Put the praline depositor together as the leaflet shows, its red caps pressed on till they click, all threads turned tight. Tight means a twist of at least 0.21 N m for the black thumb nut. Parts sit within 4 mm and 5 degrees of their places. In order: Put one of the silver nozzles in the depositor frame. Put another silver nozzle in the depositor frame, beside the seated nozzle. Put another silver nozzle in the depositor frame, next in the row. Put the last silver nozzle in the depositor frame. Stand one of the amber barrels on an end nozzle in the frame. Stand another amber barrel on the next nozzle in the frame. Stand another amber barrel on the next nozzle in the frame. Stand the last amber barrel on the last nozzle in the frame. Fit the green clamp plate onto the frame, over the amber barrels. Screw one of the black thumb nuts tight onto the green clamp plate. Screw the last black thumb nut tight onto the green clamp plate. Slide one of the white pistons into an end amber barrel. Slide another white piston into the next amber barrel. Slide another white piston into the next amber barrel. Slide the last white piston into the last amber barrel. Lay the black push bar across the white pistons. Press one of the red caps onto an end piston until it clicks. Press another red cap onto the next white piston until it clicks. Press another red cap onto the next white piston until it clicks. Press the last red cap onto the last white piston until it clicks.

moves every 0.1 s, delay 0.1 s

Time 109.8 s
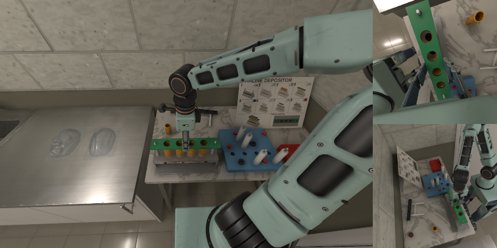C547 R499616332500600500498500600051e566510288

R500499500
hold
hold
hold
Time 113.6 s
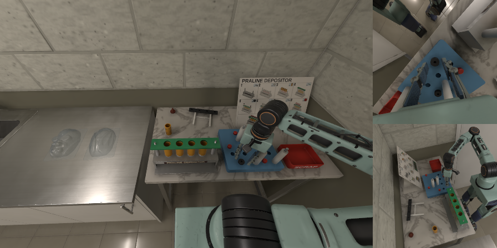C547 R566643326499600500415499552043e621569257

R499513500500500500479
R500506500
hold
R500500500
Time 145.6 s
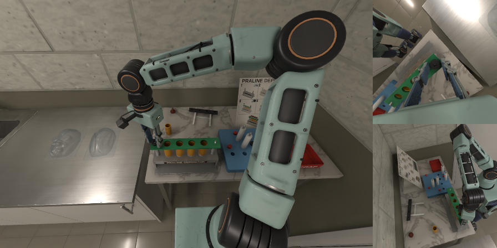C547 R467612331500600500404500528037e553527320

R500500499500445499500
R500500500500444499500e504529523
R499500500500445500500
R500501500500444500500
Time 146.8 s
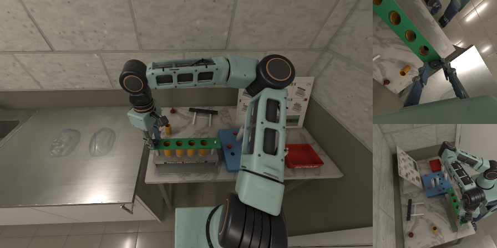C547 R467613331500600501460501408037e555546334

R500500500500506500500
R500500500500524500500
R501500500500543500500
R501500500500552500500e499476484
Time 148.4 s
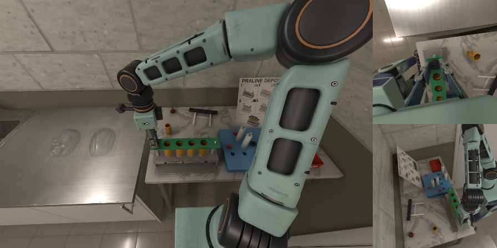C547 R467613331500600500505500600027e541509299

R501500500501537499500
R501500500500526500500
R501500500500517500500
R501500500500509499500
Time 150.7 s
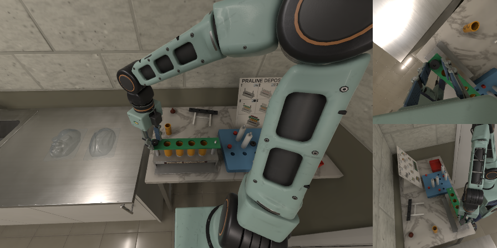C547 R467613331500600500539500592041e539507296

R503494501500458500500
R508482502500477500500
R520477503500490500503
R538481506500491500500e533499485
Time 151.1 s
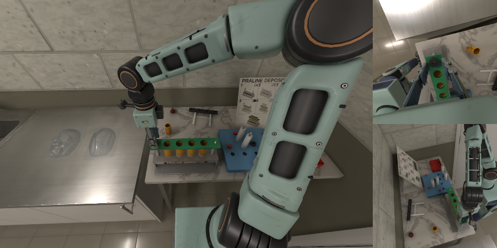C547 R470608332499600500491500600041e548509297

R551488509499489500500e544505487
R555493510499488500500e547510489
R555496510500488499500e546514490
R556498510500488499500
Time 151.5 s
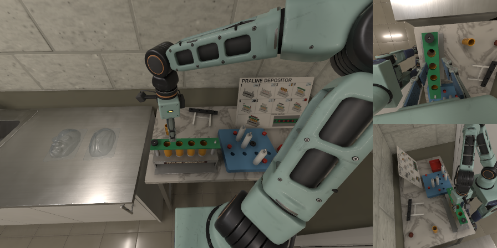C547 R491603336499600500474500597044e568513292

R555499510500488499500
R556500510499488499500
R555501510499487499500
R554502510500487499500
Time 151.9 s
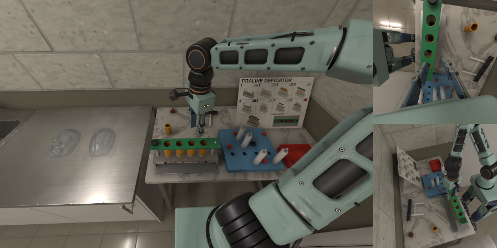C547 R516602340499600500457500590044e587523286

R555502510500488499500
R556503510500488499500
R556504511500487498500
R555504510500487498500
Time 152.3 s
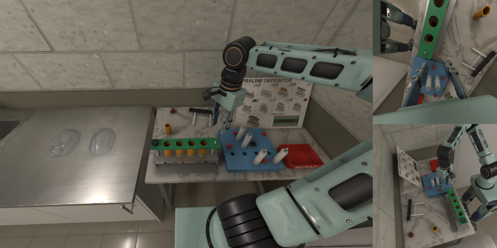C547 R540603344499600500440499580044e601534278

R554505510500488499500
R554507510500488499500e519524488
R554509511500488499500e517524490
R554511511500488499500e515523492
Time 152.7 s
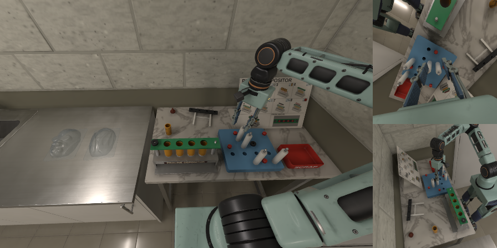C547 R564605348499600500426499567044e610544272

R553516510500488499500e513523493
R548524509500489499500e512523494
R535534508501492499500e511524497
R517546505501496498500e510523499
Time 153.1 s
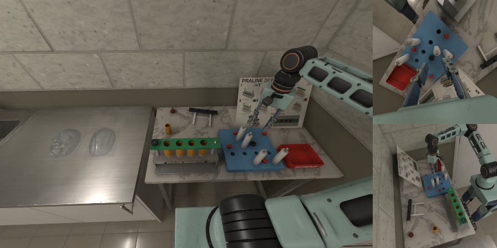C547 R586614352499600500416499554044e616555270

R504548502e508522501
R499543501
R499534500500500500500
R499525500
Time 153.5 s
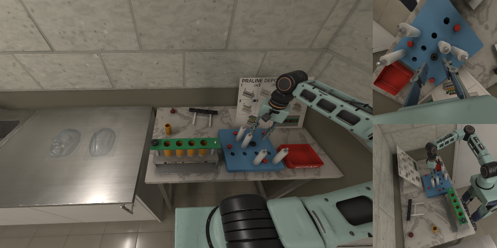C547 R589634353500600500415500552044e618564270

R499514500
hold
hold
hold
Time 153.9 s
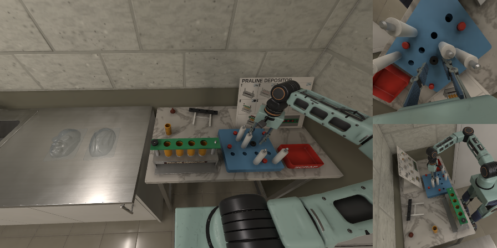C547 R589639353500600500415500552044e619565270

R500510498
R501519497500501500500e503510498
R501518498e503511499
R500513499500501500478e502507499
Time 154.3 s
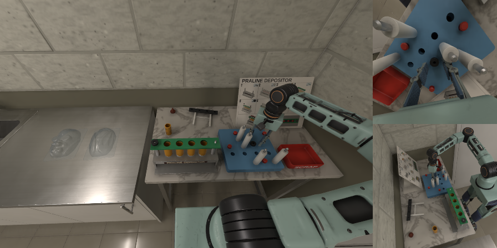C547 R589644352500600500415500553044e620568270

R499507499500500500500e501504499
R500502500
hold
hold
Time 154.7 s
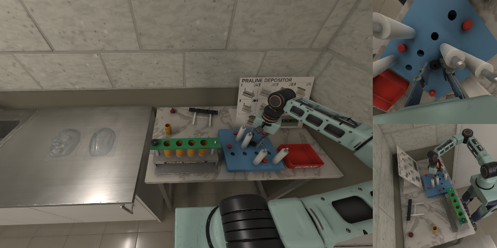C547 R589646352500600500415500553029e620569270

hold
R500498500
R500487500500500500490
R500473500
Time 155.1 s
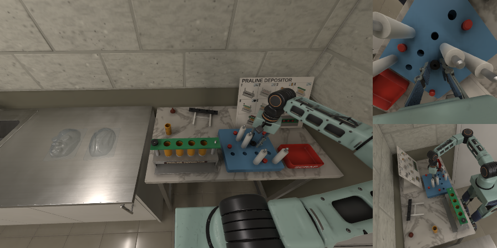C547 R589645352500600500415500553029e619567270

R500460499e496482497
R499451499e495480497
R496448499500498500500e493477498
R491449498500495500500e491477500
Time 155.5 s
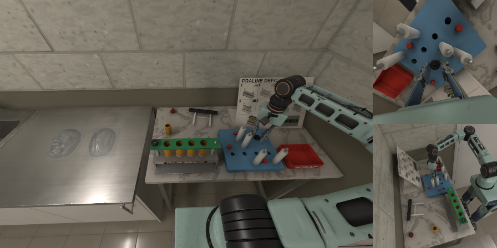C547 R589627352500600501415500552029e617559268

R482453494499490500500e491479502
R473457491499485500500e492482503
R462471488499480500500e494488505
R454483485499476500500e496493508
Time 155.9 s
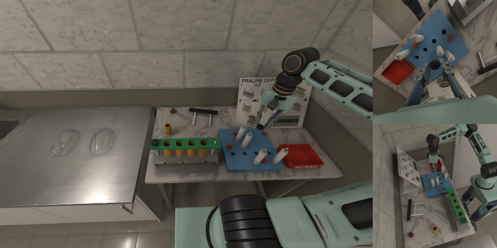C547 R579607349500600501407500536029e613551269

R451490483499474500500e497497512
R449493483499473501500
R450495484499473501500
R451495484500474501500
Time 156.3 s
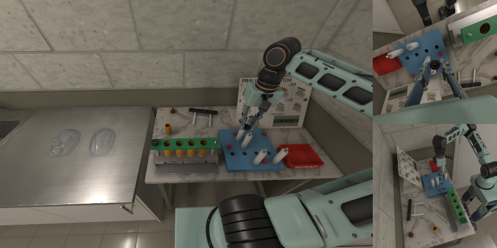C547 R558602342501600500400501498029e611549276

R451497484500474501500
R452501484499475501500
R460507488499479501500
R471512491499484501500
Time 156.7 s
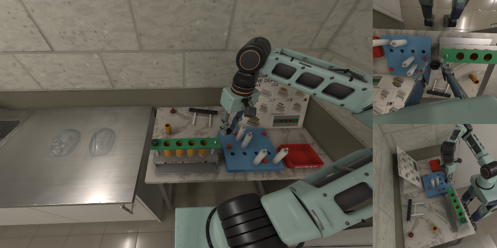C547 R537602335501600501408501461029e607547287

R484515494500491501500
R494515498
R499509500500500501500
hold
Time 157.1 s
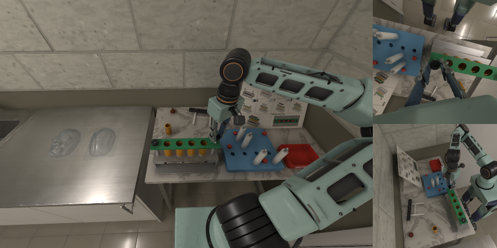C547 R531608333500600500413500451029e607549290

hold
hold
R501500500
R501502500
R500504499
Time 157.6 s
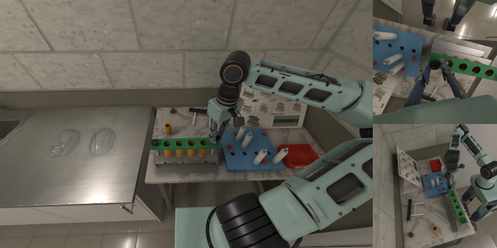C547 R531608333500600500413500451029e607550290

R500505500
R500505500
R500504500
R500504500
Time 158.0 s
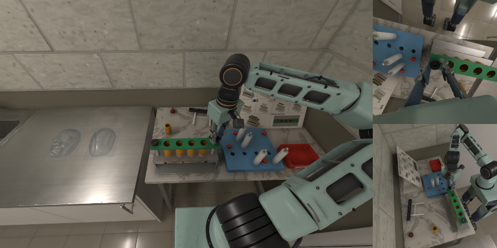C547 R531610333500600500413500451029e607550290

R500505500
R500505500
hold
hold
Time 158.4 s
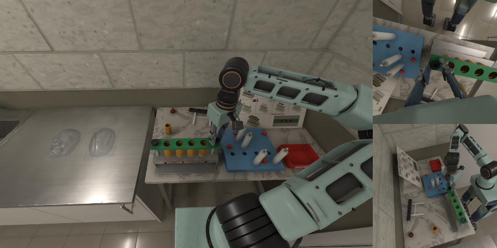C547 R531612333500600500413500451029e607551291

R500501500500523500500
R500500500500547500500
R500500500500556500500e489469480
R500500500500556500500
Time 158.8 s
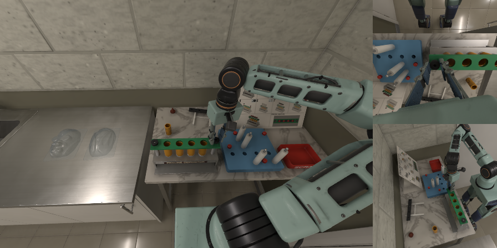C547 R531612333500600500400500494029e605542285

R500500500500555500500
R501500500500556500500
R501500500500556500500
R501500500500555500500
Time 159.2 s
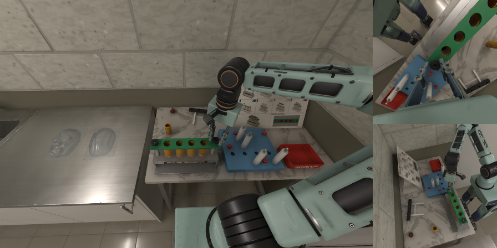C547 R531612333500600500428500570029e596527276

R501500500500557500500
R501500500500556500500
R501500500500555499500
R501500500499556499500
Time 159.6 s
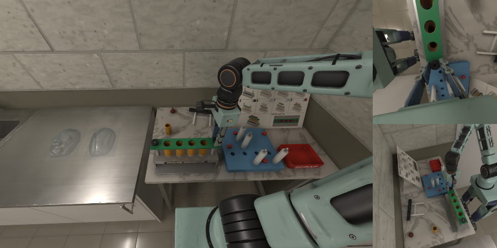C547 R531612333499600500505500600029e583514267

R501500499499556499500e458474484
R501500499500556499500
R501500499499555499500
R501500499499555499500e460484491
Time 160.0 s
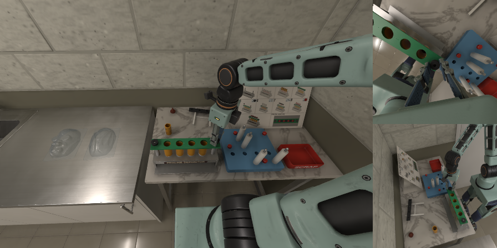C547 R531611333499600501578500562029e566505261

R501500499499556499500
R500500499499556499500
R500500499500555499500e473493496
R500500499500555499500
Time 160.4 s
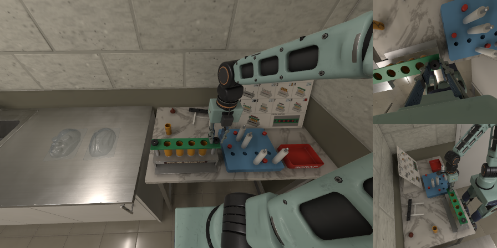C547 R531612333499600500598501482029e552501258

R500500499499555499500
R500500499499553500500e485497499
R500500499499541500500
R500500499500526499500
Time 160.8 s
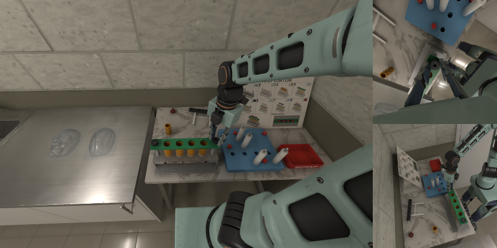C547 R531612333499600500556501417029e546500257

R500500499500520499500
R500500499499518500500
R500500499499518500500
R500500499499521500500
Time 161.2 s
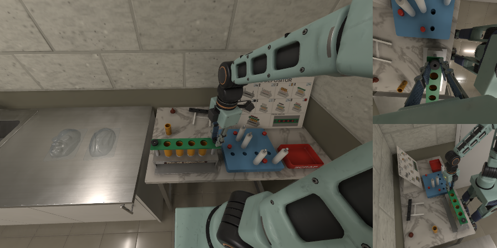C547 R531612333499600500528501404029e546499257

R500500499499534500500e502500501
R500500499499544499500
R500500500499530500500
R500500500499512500500
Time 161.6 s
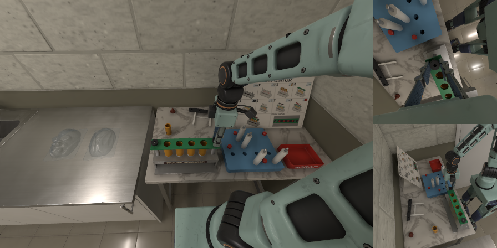C547 R531612333500600500478500402029e546499257

hold
hold
R500500500499499500510
R500500500499494500508
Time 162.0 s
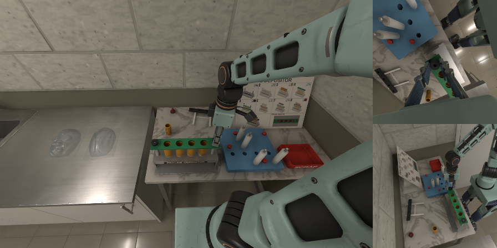C547 R531612333500600500473500404029e546499257

R500500500500476500500
R500500500500456500500
R500500499500447501500e512502502
R500500500500444501500
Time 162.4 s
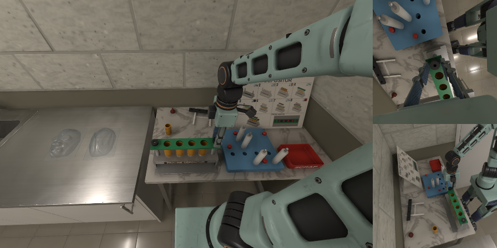C547 R531612333500600500518500402037e549500258

R500500500500444500500
R500500500500443500500e522506504
R500500500500444500500
R500499500500444500500
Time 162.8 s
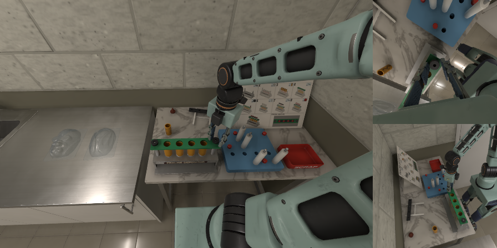C547 R531612333500600500586500449037e559503259

R500500500500444500500
R500500500500444500500e537517511
R500500500500445500500
R500500500500444500500
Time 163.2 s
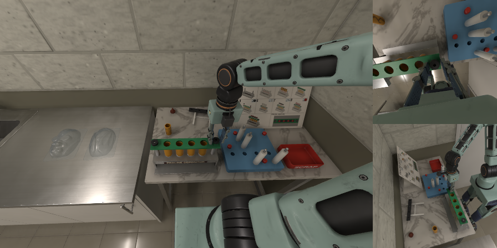C547 R531612333500600500595500531037e576510264

R500500501500444500500
R500500500500445500500
R500500500500444500500
R500500500500445500500
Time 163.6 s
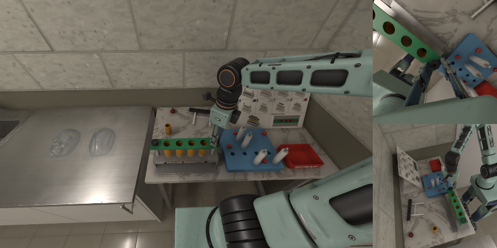C547 R531612333500600500539500592037e592523272

R500500500500444500500
R500500500500444500500
R500500500500445500500
R500500500500445500500
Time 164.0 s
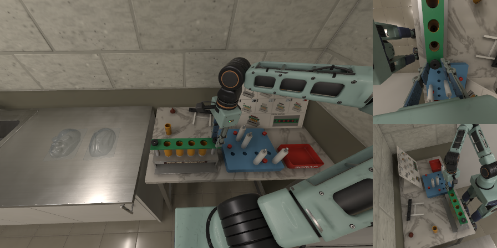C547 R531612333499600500457500590037e603537282

R500501500500444500500
R500501500500445499500
R500500500500444499500
R499500500500448500500
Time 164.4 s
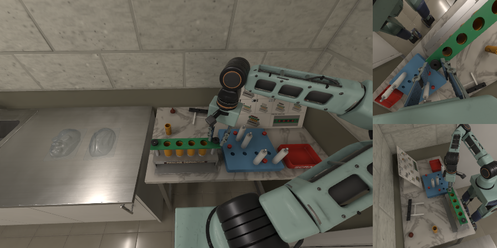C547 R531612333500600500404500526037e608552291

R500500500500468500500e504521513
hold
hold
hold
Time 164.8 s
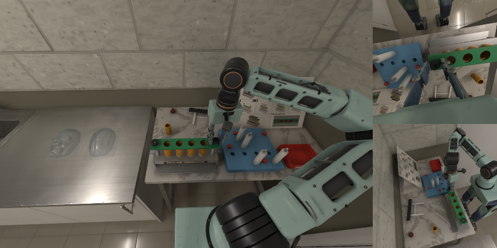C547 R531612333500600500401499487037e609557294

R500500500500501500486
R500500500500506500500
R500500500500524500500
R500500500500543500500
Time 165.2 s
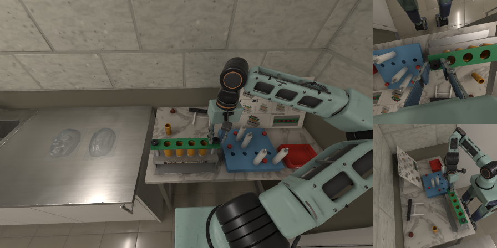C547 R531612333499600500400499496028e608554292

R500500500500553500500
R500500500500556500500e490468480
R500500500500557500493
R500500500500553500504
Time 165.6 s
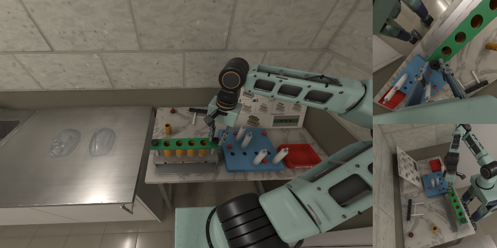C547 R531612333500600500427500568027e604540284

R500500500500540500500
R500500500500527500500
R500500500500519500500
R500500500500519500500
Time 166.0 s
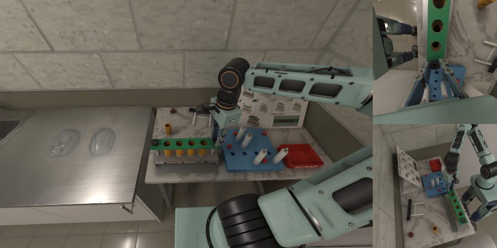C547 R531612333500600500473500596027e599532278

R500500500500519500500
R500500500500521500500
R500500500500533500500
R500500500500545500500
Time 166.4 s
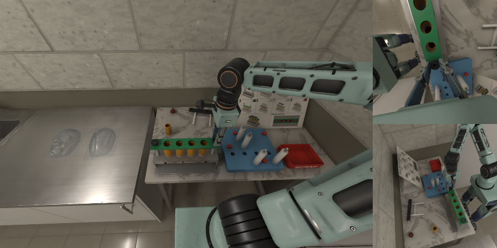C547 R531612333499600500506500600027e594525274

R500500500500538500500
R500500500500526500500
R500500500499520500500
R500500500499518500500
